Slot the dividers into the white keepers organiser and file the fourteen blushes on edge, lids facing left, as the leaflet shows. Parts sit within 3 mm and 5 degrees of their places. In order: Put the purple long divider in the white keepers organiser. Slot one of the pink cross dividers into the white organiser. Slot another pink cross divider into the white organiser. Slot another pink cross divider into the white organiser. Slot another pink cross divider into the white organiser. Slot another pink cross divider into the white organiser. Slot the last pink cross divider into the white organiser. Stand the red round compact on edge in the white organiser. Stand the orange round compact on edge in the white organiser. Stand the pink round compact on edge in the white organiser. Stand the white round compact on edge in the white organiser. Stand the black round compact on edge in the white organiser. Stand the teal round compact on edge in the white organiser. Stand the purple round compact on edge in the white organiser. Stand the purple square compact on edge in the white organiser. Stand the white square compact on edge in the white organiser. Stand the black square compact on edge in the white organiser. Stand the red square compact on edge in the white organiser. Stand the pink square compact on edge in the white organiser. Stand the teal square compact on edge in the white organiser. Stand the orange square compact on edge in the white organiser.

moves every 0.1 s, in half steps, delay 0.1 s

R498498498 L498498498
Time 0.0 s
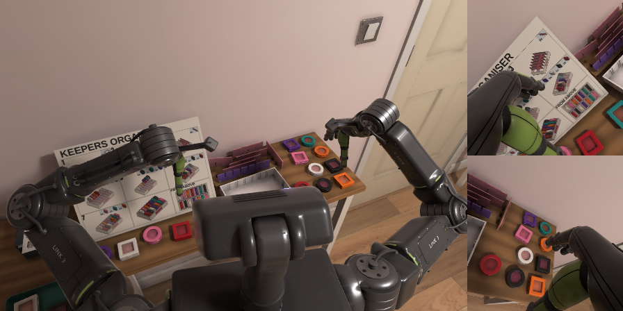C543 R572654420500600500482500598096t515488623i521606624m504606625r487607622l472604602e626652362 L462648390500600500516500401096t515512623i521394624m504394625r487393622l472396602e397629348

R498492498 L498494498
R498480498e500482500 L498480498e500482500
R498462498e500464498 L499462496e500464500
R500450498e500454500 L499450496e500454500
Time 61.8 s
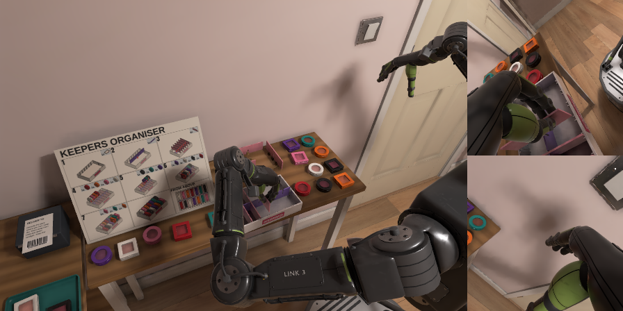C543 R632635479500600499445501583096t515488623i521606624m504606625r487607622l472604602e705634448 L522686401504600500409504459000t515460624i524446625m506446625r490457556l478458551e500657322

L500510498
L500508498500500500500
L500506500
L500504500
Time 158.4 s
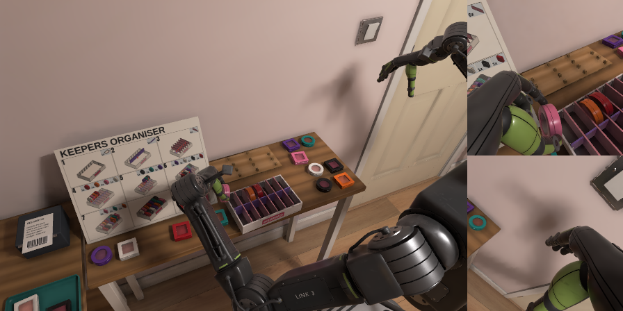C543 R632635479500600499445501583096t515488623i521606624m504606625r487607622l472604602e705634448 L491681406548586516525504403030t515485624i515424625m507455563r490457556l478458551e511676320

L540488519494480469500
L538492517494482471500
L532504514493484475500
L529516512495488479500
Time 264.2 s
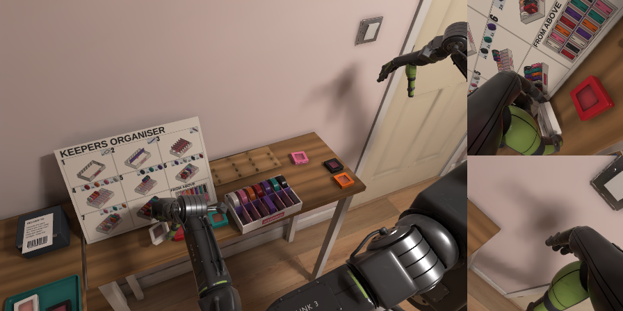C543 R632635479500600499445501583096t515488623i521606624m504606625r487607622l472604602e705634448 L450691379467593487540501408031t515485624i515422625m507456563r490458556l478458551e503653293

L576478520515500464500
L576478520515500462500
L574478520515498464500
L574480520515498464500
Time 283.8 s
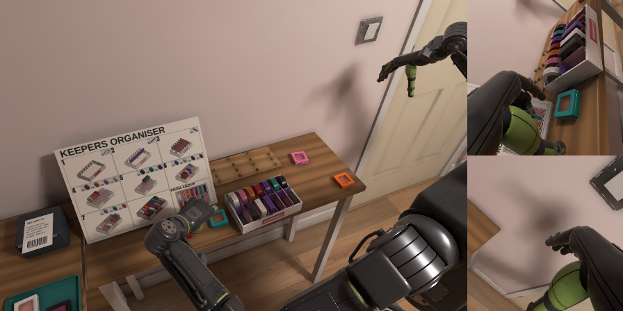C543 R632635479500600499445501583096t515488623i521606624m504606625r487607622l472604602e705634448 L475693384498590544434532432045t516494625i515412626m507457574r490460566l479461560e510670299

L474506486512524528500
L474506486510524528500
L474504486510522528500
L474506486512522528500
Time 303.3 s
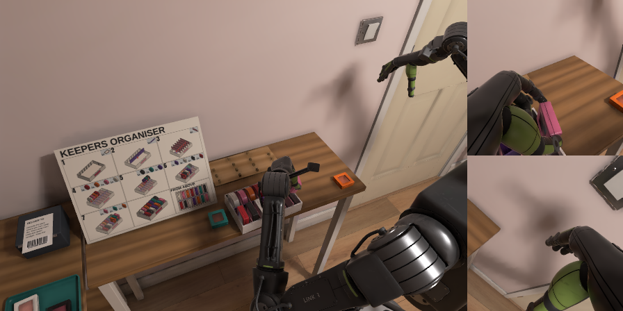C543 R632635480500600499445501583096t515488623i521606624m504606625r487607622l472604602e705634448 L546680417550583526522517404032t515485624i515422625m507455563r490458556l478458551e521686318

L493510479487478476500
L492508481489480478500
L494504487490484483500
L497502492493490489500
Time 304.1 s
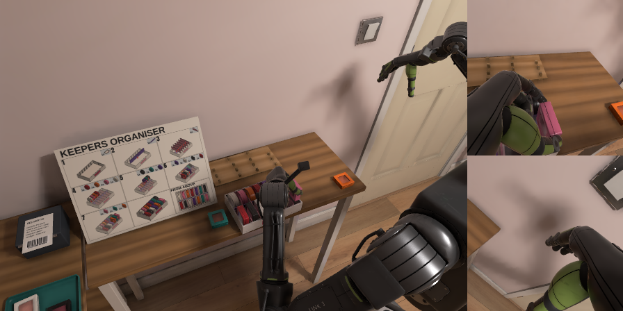C543 R632635480500600499445501583096t515488623i521606624m504606625r487607622l472604602e705634448 L544683412562573529543500410032t515485624i515422625m507455563r490458556l478458551e525689312

hold
L500502500502500500500
L500508500
L500522500502498500500
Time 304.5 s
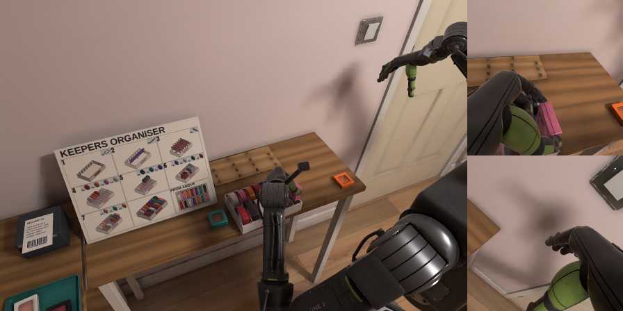C543 R632635480500600499445501583096t515488623i521606624m504606625r487607622l472604602e705634448 L544683413562573529543500410032t515485624i515422625m507455563r490458556l478458551e526689311

L500532500504498501500
L500538498
L500538498
L500528498
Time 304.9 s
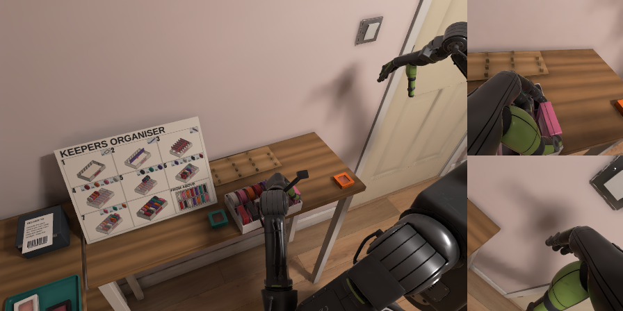C543 R632635480500600499445501583096t515488623i521606624m504606625r487607622l472604602e705634448 L544691413561573531543502410032t515485624i515422625m507455563r490458556l478458551e529691308

L500514498
hold
L498500498
Lt502485498r500499499
hold
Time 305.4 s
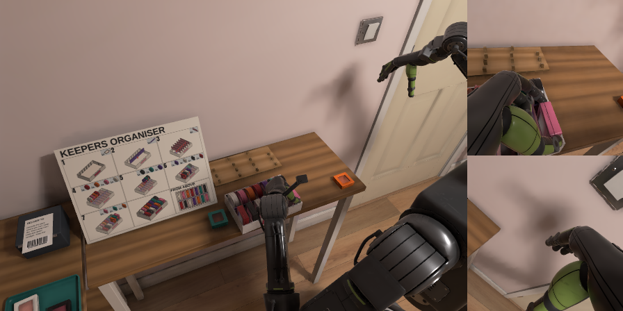C543 R632635480500600499445501583096t515488623i521606624m504606625r487607622l472604602e705634448 L544694413561573531543502410032t515485624i515422625m507455563r490458556l478458551e531692307

hold
hold
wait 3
Lt501488499i501512499
Lt500495500i500505500
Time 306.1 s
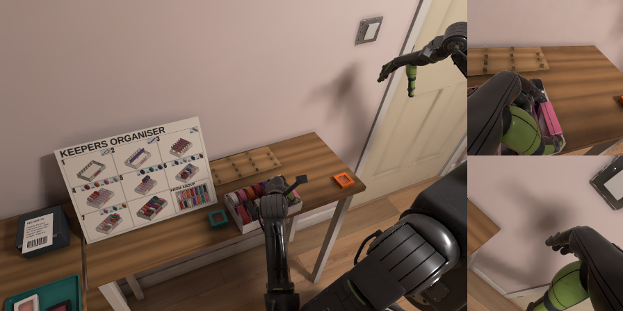C543 R632635480500600499445501583096t515488623i521606624m504606625r487607622l472604602e705634448 L544694413561573531543502410032t515485624i515422625m507455563r490457556l478458551e531692306

Lt500501500i500499500
Lt500503500i500497500
Lt500503500i500497500
hold
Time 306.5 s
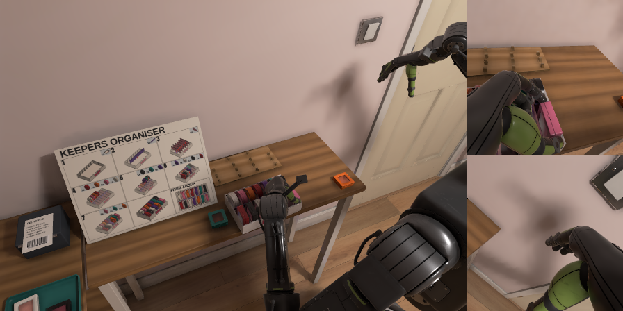C543 R632635480500600499445501583096t515488623i521606624m504606625r487607622l472604602e705634448 L544694413561573531543502410036t515488625i515420625m507455563r490457556l478458551e531692306

hold
L500492498i500499500m500501504r500502504l500501503
L500482498m500501506
L491464495m500500506r500502507l501502506
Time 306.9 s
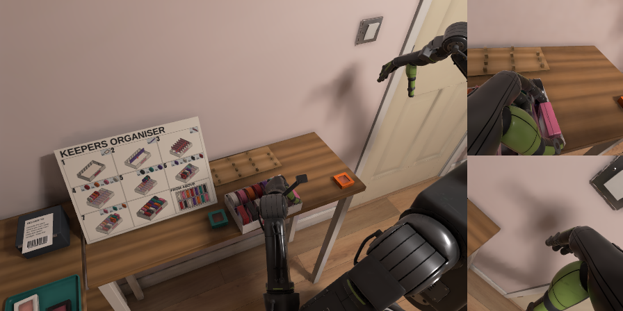C543 R632635480500600499445501583096t515488623i521606624m504606625r487607622l472604602e705634448 L544693413561573531544502410037t515489625i515418626m507456565r490458558l478459552e530692307

L479452491501502504500m500500506l500501503e476486511
L477458489506510515500m500500505r500501504e475484505
L477476489511516524500i500499500m499501504r500500502l500500502
L476486487512520530500r500500502
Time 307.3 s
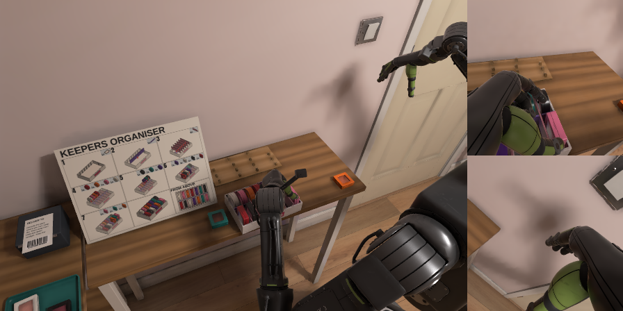C543 R632635480500600499445501583096t515488623i521606624m504606625r487607622l472604602e705634448 L540685411557576531539508408038t515490625i515418625m507456573r490460564l478460556e526689308

L474488486512520530500m500500501r500500502
L470488486512520530500l501500502
L470490486514518530500t500501500i500499500
L470490486514518530500
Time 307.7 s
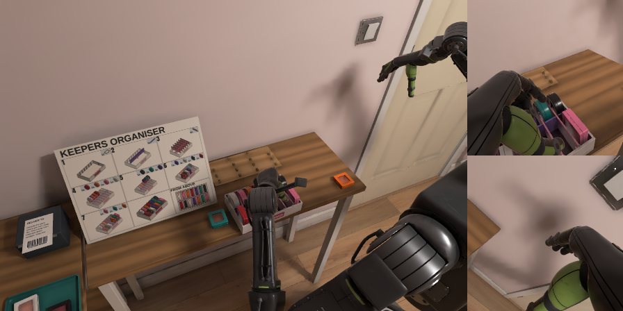C543 R632635480500600499445501583096t515488623i521606624m504606625r487607622l472604602e705634448 L533683409542585531521523405038t515490625i515417625m506456574r490460566l479460559e521685305

L472490486512520530500
L472490486512520530500
L470490484512520530500t500501500i500499500
L470492484512520530500
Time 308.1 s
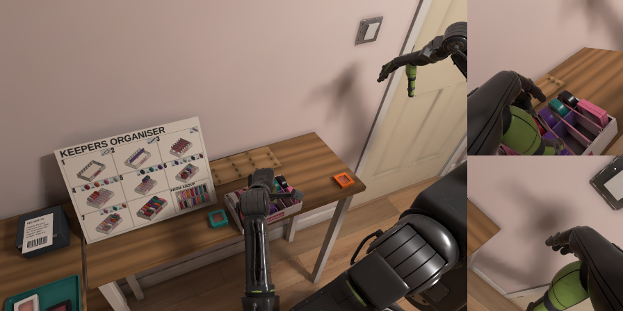C543 R632635479500600499445501583096t515488623i521606624m504606625r487607622l472604602e705634448 L526682406527590534500535406039t515490625i515416625m506456574r490460566l479460559e518680300

L470494486514520530500
L470496486514518530500
L470496484512518530500t500501500
L472498484512520530500
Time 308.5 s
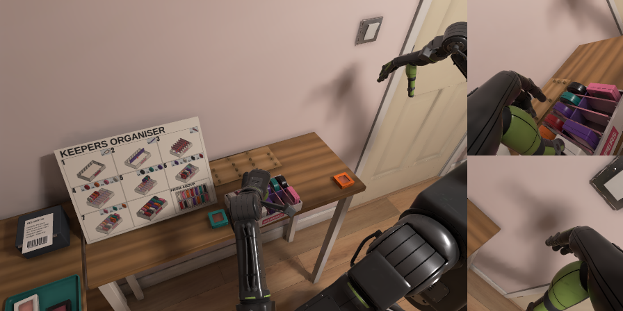C543 R632635479500600499445501583096t515488623i521606624m504606625r487607622l472604602e705634448 L519680403511591540478542412040t515491625i515415625m506456574r490460566l479460559e516676296

L472500486512520530500
L470502486512520530500e506500489
L470502484512520530500
L470502484512518530500
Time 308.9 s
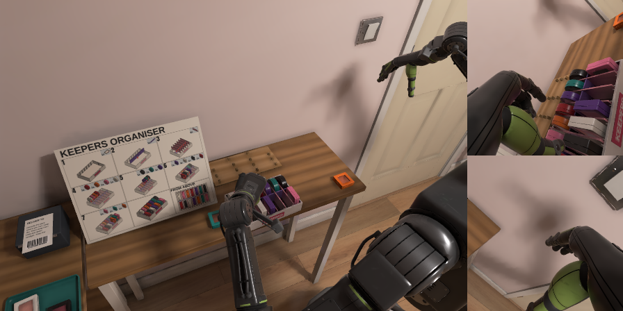C543 R632635479500600499445501583096t515488623i521606624m504606625r487607622l472604602e705634448 L512681400497588548456542421041t515492625i515415625m506456574r490460566l479460559e516675292

L470504484512518530500
L470506486514520530500
L470508486514520530500
L470508486512520530500
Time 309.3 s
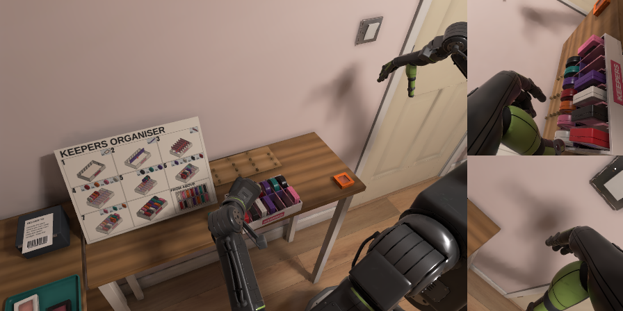C543 R632635479500600499445501583096t515488623i521606624m504606625r487607622l472604602e705634448 L505682398486581558436537432041t515492625i515415625m506456574r490460566l479460559e518675290

L468508484512520532500
L468510484512520532500
L468512486512520530500
L468510486512518530500
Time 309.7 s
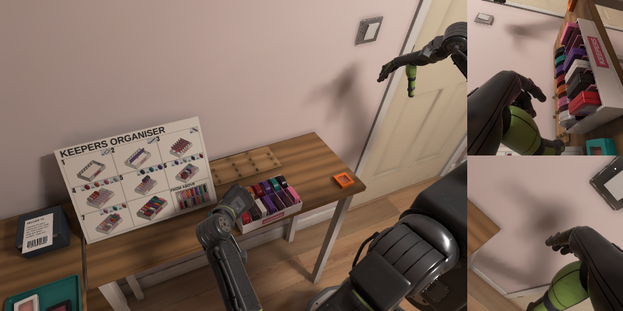C543 R632635479500600499445501583096t515488623i521606624m504606625r487607622l472604602e705634448 L497684395477570567420526446041t515492625i515415625m506456574r490460566l479460559e520676289

L470510486512518532500
L472510486514520532500
L474514486512520530500
L473522488511516526500
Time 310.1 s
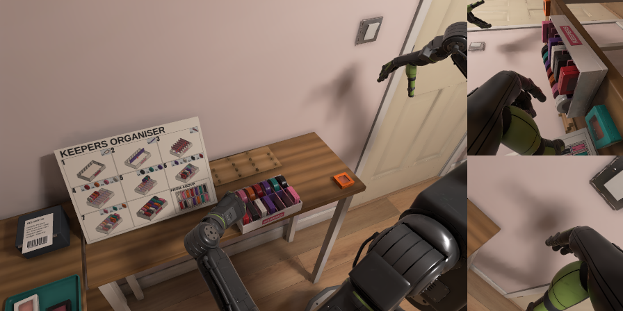C543 R632635479500600499445501583096t515488623i521606624m504606625r487607622l472604602e705634448 L491686392473557577409510460041t515492625i515415625m506456574r490460566l479460559e521678289

L473530488509512521500
L483534492504508513500
L494534497
L500520500
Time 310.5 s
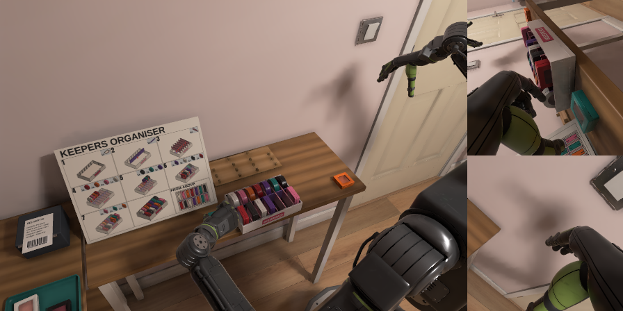C543 R632635479500600499445501583096t515488623i521606624m504606625r487607622l472604602e705634448 L486693390473550582405500468041t515492625i515415625m506456574r490460566l479460559e522680291

hold
L500500498
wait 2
L502510498
L502526498500498500500
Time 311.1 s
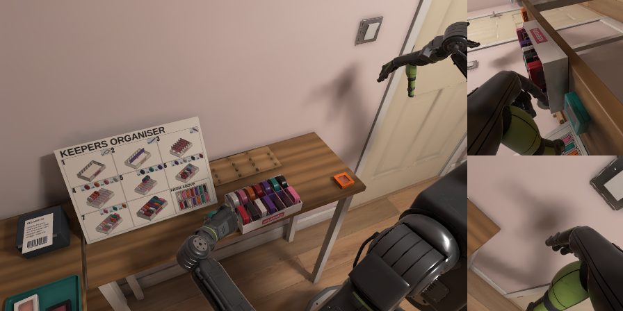C543 R632635479500600499445501583096t515488623i521606624m504606625r487607622l472604602e705634448 L486695390472550582405500468041t515492625i515415625m506456574r490460566l479460559e523681291

L500540498
L501546496500498500500
L502536498
L502522498
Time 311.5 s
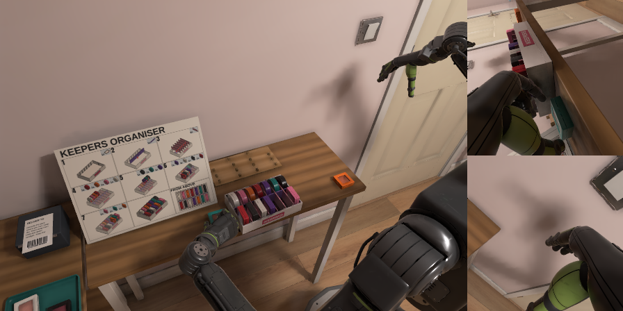C543 R632635479500600499445501583096t515488623i521606624m504606625r487607622l472604602e705634448 L486703390471550582406500467041t515492625i515415625m506456574r490460566l479460559e526684292

L500510498
hold
hold
Lt500497500i500504500
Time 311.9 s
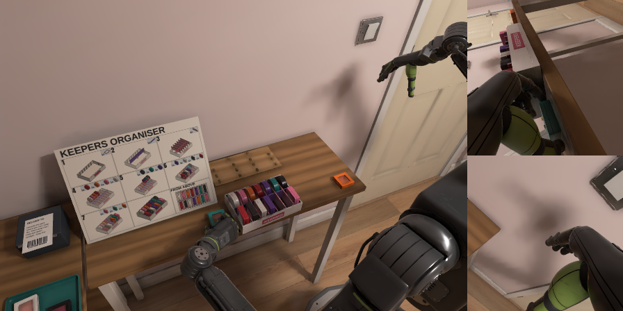C543 R632635479500600499445501583096t515488623i521606624m504606625r487607622l472604602e705634448 L486706390471550582406500467041t515492625i515415625m506456574r490460566l479460559e527685292

Li500505500
Lt500497500
Lt500497500i500505500
Lt500497500i500505500
L500498500t500497500i500505500
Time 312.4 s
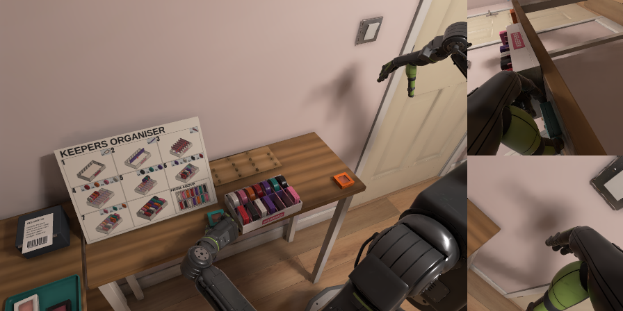C543 R632635479500600499445501583096t515488623i521606624m504606625r487607622l472604602e705634448 L486706390471550582406500467035t515489625i515420626m506456574r490460566l479460559e527685292

Li500503500
Lt500492499i501508499m500500498r500500498l500500499
Lt501486498i502513498m500500497r500500497l500500497
Lt501486498i502514497m500500497
Lt500484498i501516497m500500497r500500497l501500498
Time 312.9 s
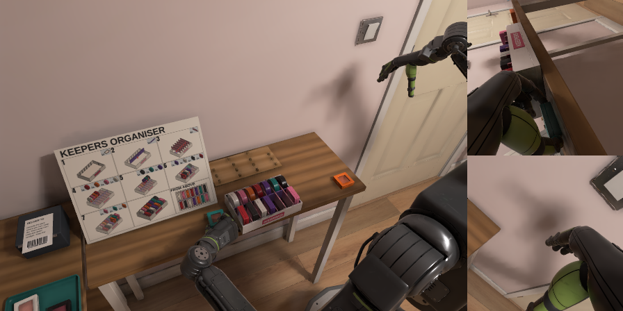C543 R632635479500600499445501583096t515488623i521606624m504606625r487607622l472604602e705634448 L486706390471550582406500467032t515487624i516423625m506456572r490460564l479460557e527685292

Lm500500497r500500497l501499498
Lt501484498m500500497l501499498
Lm500500497r500500497l500500498
Lm500500497l500500498
Lm500500497r500499497l500500498
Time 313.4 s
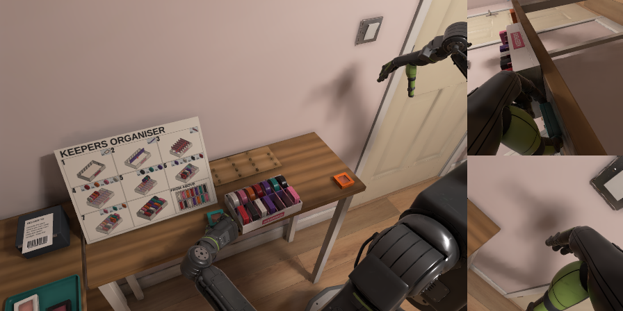C543 R632635479500600499445501583096t515488623i521606624m504606625r487607622l472604602e705634448 L486706390471550582406500467032t515487624i515424625m507456568r490460560l479460554e527685292

L502492498
L502482498m500499497l500499498
L500460500
L502438500r499499499
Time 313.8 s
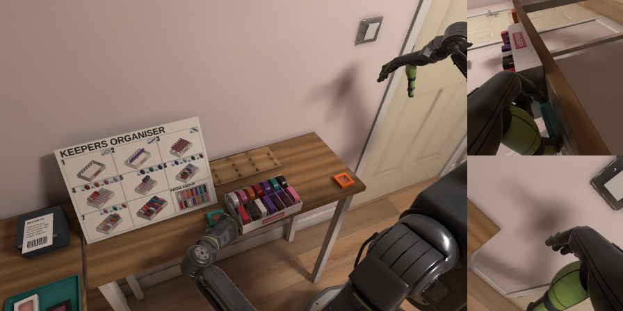C543 R632635479500600499445501583096t515488623i521606624m504606625r487607622l472604602e705634448 L486705390471550582406500467032t516487624i515424625m507456564r490459558l479459552e527684292

L510430503499496496500
L519432507495492489500
L523446507492486483500t500484498r500499499
L525466509491480477500e492486487
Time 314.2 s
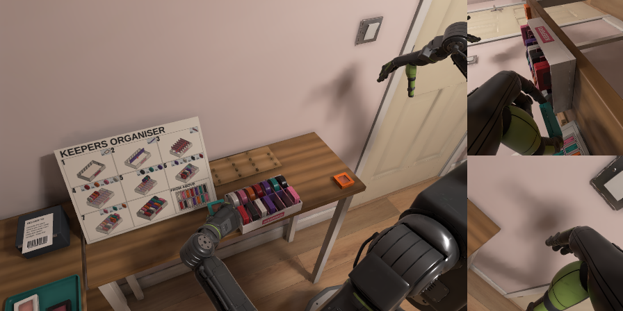C543 R632635479500600499445501583096t515488623i521606624m504606625r487607622l472604602e705634448 L488691391471553580407503464033t516487624i515424625m507455563r490458557l478459551e523681290

L529478512490478472500
L531478512490478470500
L531476512490478472500
L533478512490478472500
